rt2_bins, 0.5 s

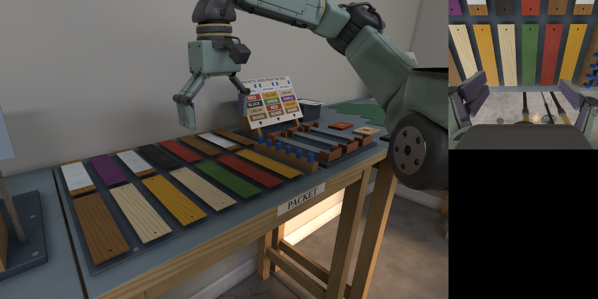R 552 163 133, 0 -1 -100, 0 -100 1, 120. Base. Camera 151 440 260, 75 -55 -36, -59 -80 -1

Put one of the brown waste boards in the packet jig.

0 128 132 128 128 128 128 0 128 128 128
